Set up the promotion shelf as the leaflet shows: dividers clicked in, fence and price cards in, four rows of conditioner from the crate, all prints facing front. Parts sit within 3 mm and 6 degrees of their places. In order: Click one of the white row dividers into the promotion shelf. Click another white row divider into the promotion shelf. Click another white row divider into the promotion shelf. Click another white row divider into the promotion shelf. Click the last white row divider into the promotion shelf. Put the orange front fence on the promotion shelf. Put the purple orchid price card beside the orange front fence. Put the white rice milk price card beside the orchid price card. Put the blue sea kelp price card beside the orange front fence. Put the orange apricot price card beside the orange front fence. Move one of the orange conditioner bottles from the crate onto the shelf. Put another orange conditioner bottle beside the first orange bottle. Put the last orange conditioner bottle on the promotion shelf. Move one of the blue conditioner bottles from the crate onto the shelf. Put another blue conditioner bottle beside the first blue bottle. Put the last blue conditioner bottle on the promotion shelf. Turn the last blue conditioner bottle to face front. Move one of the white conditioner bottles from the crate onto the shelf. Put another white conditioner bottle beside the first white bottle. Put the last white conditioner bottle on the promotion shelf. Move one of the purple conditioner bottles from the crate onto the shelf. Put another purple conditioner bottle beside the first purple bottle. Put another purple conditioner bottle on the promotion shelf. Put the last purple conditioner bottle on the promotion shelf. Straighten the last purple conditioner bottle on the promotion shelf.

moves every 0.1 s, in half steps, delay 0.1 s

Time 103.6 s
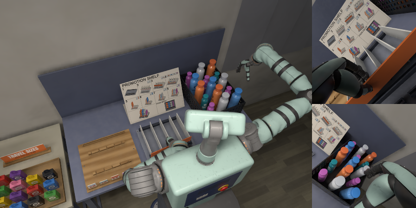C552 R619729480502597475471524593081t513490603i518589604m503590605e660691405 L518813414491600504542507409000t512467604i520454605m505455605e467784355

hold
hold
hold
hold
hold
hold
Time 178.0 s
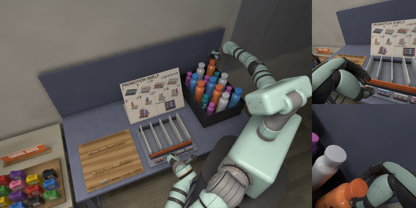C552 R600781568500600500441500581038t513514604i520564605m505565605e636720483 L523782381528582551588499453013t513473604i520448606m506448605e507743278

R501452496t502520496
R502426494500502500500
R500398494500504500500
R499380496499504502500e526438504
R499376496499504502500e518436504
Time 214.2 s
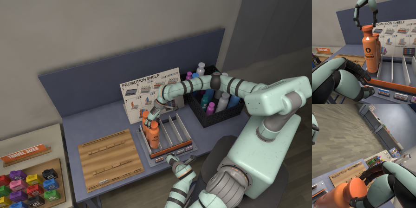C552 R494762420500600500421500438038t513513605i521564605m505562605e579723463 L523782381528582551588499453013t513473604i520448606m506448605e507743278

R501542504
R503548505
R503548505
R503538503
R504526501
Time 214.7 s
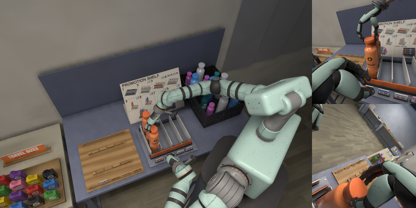C552 R494774421500600500421500439038t513513605i521564605m505562605e580730460 L523782381528582551588499453013t513473604i520448606m506448605e507743278

R504516499
R503508499
R503502499
hold
hold
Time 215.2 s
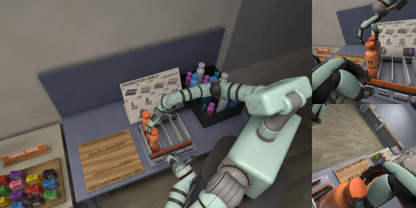C552 R494779421500600500421500439038t513513604i521564605m505562605e580733459 L523782381528582551588499453013t513473604i520448606m506448605e507743278

R502498501t500521496
hold
R503494499
R503486499
R500486500
hold
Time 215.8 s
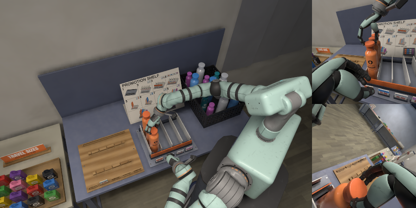C552 R493778421500600500421500439038t512512604i521563605m505562605e580733459 L523782381528582551588499453013t513473604i520448606m506448605e507743278

hold
R503496499
R503500499
R504502499
R504500499
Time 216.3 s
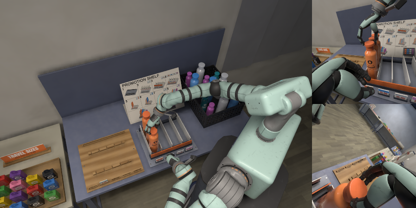C552 R493779421500600500421500439038t512512604i521563605m505562605e580733459 L523782381528582551588499453013t513473604i520448606m506448605e507743278

Rt503522496i498489498
R503498499
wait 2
R502494501
R502486501
R503486499500502500500
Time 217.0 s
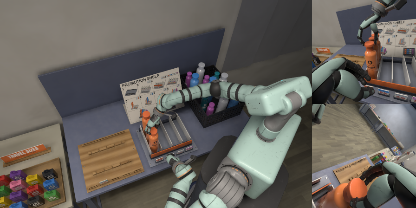C552 R493779421500600500421500439038t512513605i520563605m505562605e580733459 L523782381528582551588499453013t513473604i520448606m506448605e507743278

hold
R504494499500502500500
R504496499
R504500499500502500500
R503504499
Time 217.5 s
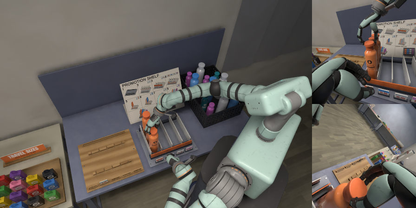C552 R493778421500600500420500440038t513513605i520564605m505562605e580732459 L523782381528582551588499453013t513473604i520448606m506448605e507743278

hold
hold
R504502501t501519496i499490498
Rt500509499i499495499m500496499
Rt500499500i500501500m500501500
R503500499
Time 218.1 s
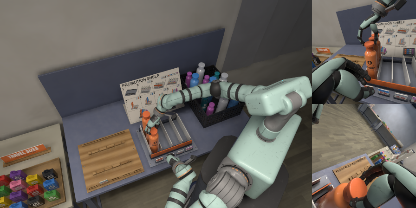C552 R493779421500600500420500441039t513512605i520564605m505562605e580733459 L523782381528582551588499453013t513473604i520448606m506448605e507743278

Rt500499500i500502500m500502500
Rt500499500i500503500m500503500
Rt500497500i500504500m500504500
Rt501494500i500507500m500508500
Rt501494500
hold
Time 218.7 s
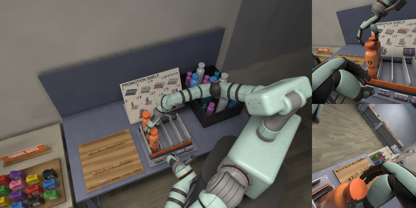C552 R493780421500600500420500441049t512507605i520569605m505568605e580733459 L523782381528582551588499453013t513473604i520448606m506448605e507743278

Rt500500499
R504488501t500502500
R504478501
R510468509
R523460520
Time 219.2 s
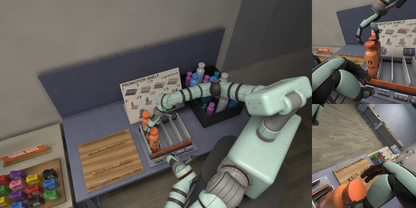C552 R493778421500600500420500441055t513505605i520572605m505572605e580732459 L523782381528582551588499453013t513473604i520448606m506448605e507743278

R539466536500504500500
R554482553500510500500
R568492568500522500500
R582496579500536500500
R588498585500550500500
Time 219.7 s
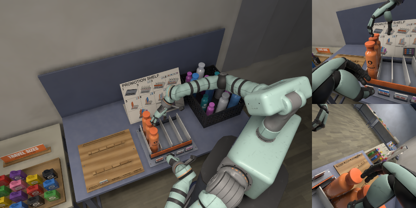C552 R505771433500600500414500448054t513506605i520573605m505572605e593729470 L523782381528581551588499453013t513473604i520448606m506448605e507743278

R588498585498562499500e607500534
R588498585499568497500e603500525
R588500585501570498500
R586500585501572498500
R586498585501574498500
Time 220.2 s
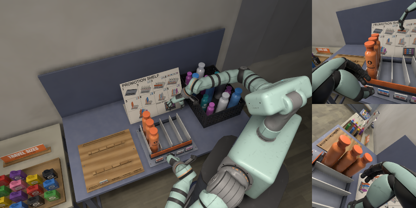C552 R529771457499600500400499504054t513506605i520573605m505572605e622728480 L523782381528582551588499453013t513473604i520448606m506448605e507743278

R586498585500574500500
R588498585500572500500
R588500585501572498500
R586498585503574499500
R586498586503574499500
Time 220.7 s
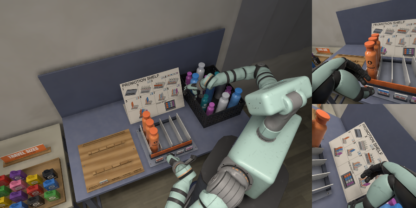C552 R552771480499600499426500567054t513506605i520573605m505572605e643723481 L523782381528582551588499453013t513473604i520448606m506448605e507743278

R587498587501574498500
R588498585501574498500
R586498585501572498500
R584498584501572498500
R583496581503574499500
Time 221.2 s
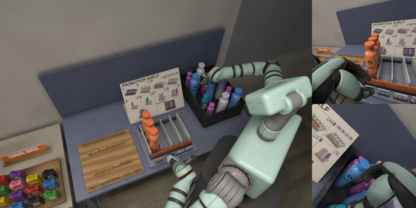C552 R576771504499600499486501599054t513506605i520573605m505572605e654716480 L523782381528582551588499453013t513473604i520448606m506448605e507743278

R572496570503574497500
R558498554501572498500
R538498538501562498500
R523498520501550498500
R512498508501536498500
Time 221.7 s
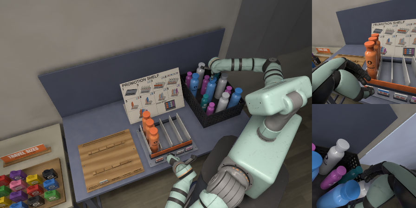C552 R593771522499600500550501586054t513506605i520573605m505572605e652714481 L523782381528582551588499453013t513473604i520448606m506448605e507743278

R504498501501522498500
R501496498501512498500
hold
hold
hold
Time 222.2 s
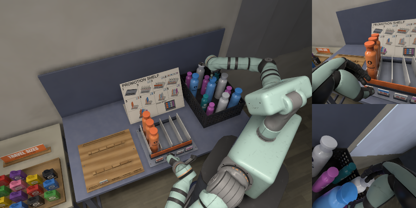C552 R594771523500600500566500575054t513506605i520573605m505572605e648715482 L523782381528582551588499453013t513473604i520448606m506448605e507743278

hold
hold
R499498496
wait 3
R501504498
R498514499
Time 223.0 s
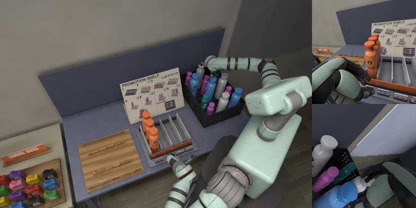C552 R594772523501600500566500575054t513506605i520573605m505572605e648715482 L523782381528582551588499453013t513473604i520448606m506448605e507743278

R498524499
R500532500
R503530499
R501522498
R501510498
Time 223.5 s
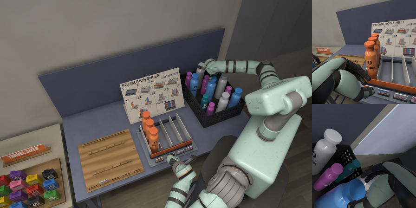C552 R594779523501600499566500575054t513506605i520573605m505572605e646720481 L523782381528582551588499453013t513473604i520448606m506448605e507743278

hold
hold
hold
Rt500504500i500495500m500495500
hold
Rm500495500
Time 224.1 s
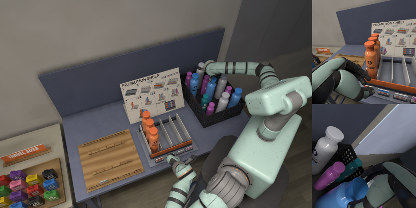C552 R593781523501600500566500575053t513506605i520572605m505572605e646721481 L523782381528582551588499453013t513473604i520448606m506448605e507743278

Rt499504500i500495500m500495500
Rt499504500i500495500m500495500
Ri500495500m501500500
Rt500499500i500497500m500502500
Rt501507499i499497499m500497499
Rt501515498i499493499m500492499
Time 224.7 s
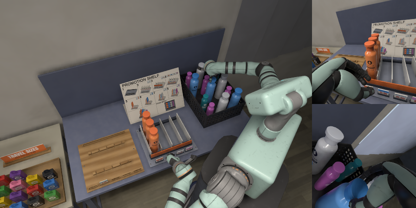C552 R593781524501600500566500575043t512510605i520565606m505567605e646721481 L523782381528582551588499453013t513473604i520448606m506448605e507743278

Rt502522496i499490498m500489497
R501490496502496501500t501520496
R499478496502490501500t501521496i499488498m500489497
R494452494500480500500
R483424486500466500500
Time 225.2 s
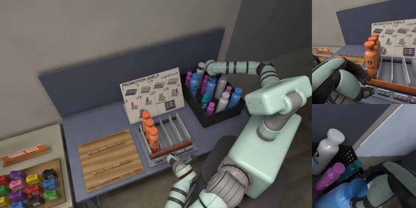C552 R593779523500600500562500579038t513513605i521564605m505564605e647720481 L523782382528582551588499453013t513473604i520448606m506448605e507743278

R469400473500452500500
R453384462500440500500
R436378450500432500500
R418376440497426501500
R408376434497424501500
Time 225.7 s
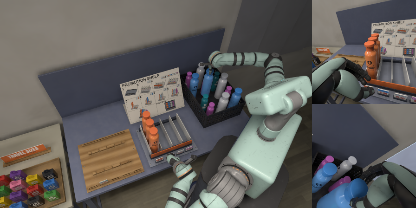C552 R580751514500600501512499599038t512513605i521563605m506564605e652707482 L523782381528582551588499453013t513473604i520448606m506448605e507743278

R403378431500426500500
R401390428500426500500
R400406426499424502500e426510514
R400434426499424502500
R402466426497424501500
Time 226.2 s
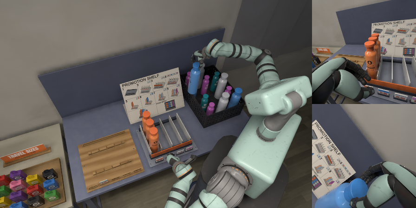C552 R553723495501600501444500583038t512513605i521563605m506564605e639703485 L523782381528582551588499453013t513473604i520448606m506448605e507743278

R402496426497424501500t503521495
R401524428499426502500
R399550428499426502500e414578474
R400574426499424502500e414590460
R404588427499424504500
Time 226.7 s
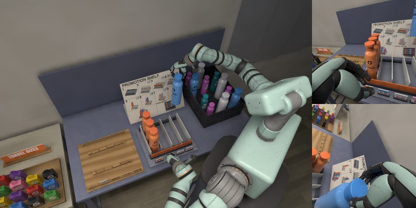C552 R526730476501600500403501525038t513513604i521563605m506564605e615717483 L523782381528582551588499453013t513473604i520448606m506448605e507743278

R409594431499426504500
R417590438499426502500
R431578446499428502500
R448560458499434502500
R464542467501446503500
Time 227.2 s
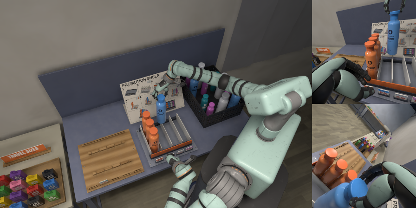C552 R503755460501600500410501456038t514513604i521563605m506564605e594732469 L523782381528582551588499453013t513473604i520448606m506448605e507743278

R480522479501460503500
R493504489499474502500
R501494496499486502500
R504494499
hold
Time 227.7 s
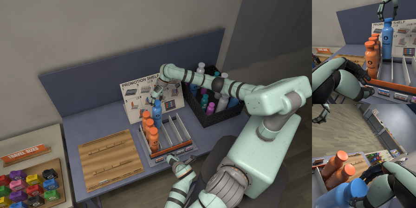C552 R499760456500600500426500432038t514513604i521563605m506564605e584731463 L523782381528582551588499453013t513473604i520448606m506448605e507743278

hold
hold
hold
Rt500521496
R504494499
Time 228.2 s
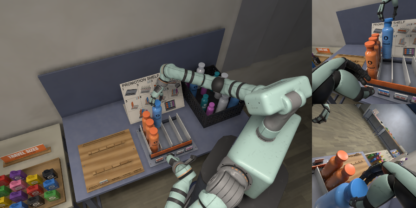C552 R499760456500600500426500433038t514513604i521563605m506564605e584731463 L523782381528582551588499453013t513473604i520448606m506448605e507743278

hold
R504494501
hold
hold
R503494499500496500500
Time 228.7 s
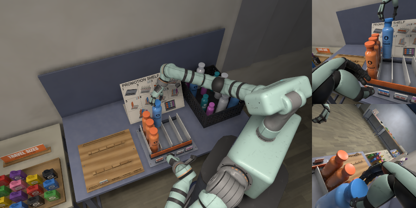C552 R499760457500600500426500433038t512513605i521563605m506564605e585731464 L523782381528582551588499453013t513473604i520448606m506448605e507743278

R503496497500492500500
R505508497500488500500
R504520499500484500500t503521496
R503534499500484500500
R503544497500486500500
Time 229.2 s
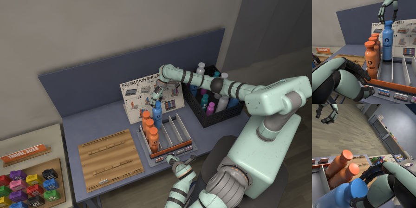C552 R499764457500600500434500425038t513513605i521563605m506564605e583731462 L523782381528582551588499453013t513473604i520448606m506448605e507743278

R503548497502490501500
R503546497502492501500
R504536499
R504524499
R504512499
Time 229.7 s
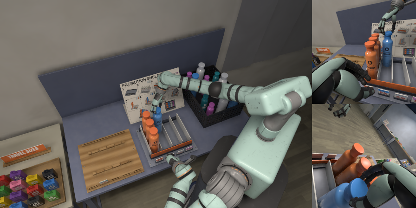C552 R499778456500600500440500420038t513513605i521563605m506564605e581735458 L523782381528582551588499453013t513473604i520448606m506448605e507743278

R503504499
R503500499
hold
hold
hold
